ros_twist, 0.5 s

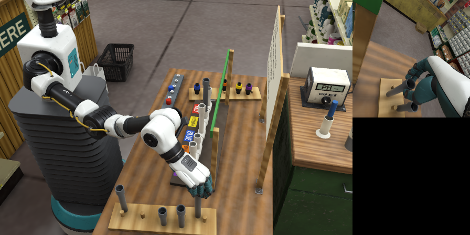R 677 -535 157, 8 -3 -100, 90 -43 9, 21, tips 15 26 125, 24 62 126, 6 63 125, -10 40 66, -22 39 59. Base. Camera 710 -1073 906, -12 75 -65, 99 14 -3

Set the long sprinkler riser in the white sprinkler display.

twist: {linear: {x: -0.010, y: 0.026, z: 0.110}, angular: {x: 0.00, y: 0.00, z: -0.05}}
gripper: {position: 0.005}
thumb: {thumb_x: -0.001, thumb_y: 0.005, thumb_z: -0.002}
index: {index_x: -0.001, index_y: -0.005, index_z: -0.002}
middle: {middle_x: 0.000, middle_y: -0.006, middle_z: -0.003}
ring: {ring_x: 0.000, ring_y: 0.000, ring_z: -0.010}
little: {little_x: 0.002, little_y: 0.003, little_z: -0.008}
cmd_vel: {linear: {x: 0.000, y: 0.000}, angular: {z: 0.000}}
